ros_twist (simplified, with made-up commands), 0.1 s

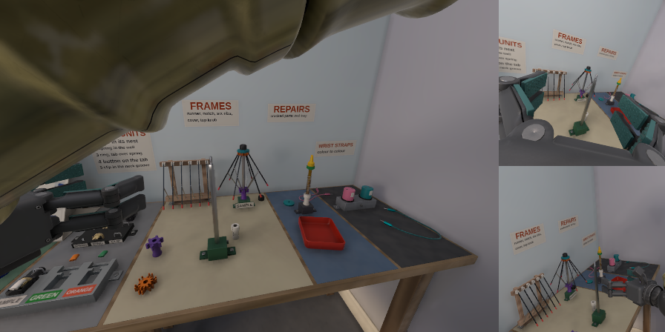R 282 332 338, 99 11 -7, 11 -99 -6, 112. Base. Camera 137 36 454, 87 36 -33, 38 -92 0

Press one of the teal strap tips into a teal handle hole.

twist: {linear: {x: 0.012, y: -0.006, z: -0.006}, angular: {x: 0.00, y: 0.00, z: 0.00}}
gripper: {position: 0.112}
cmd_vel: {linear: {x: 0.032, y: 0.000}, angular: {z: 0.02}}
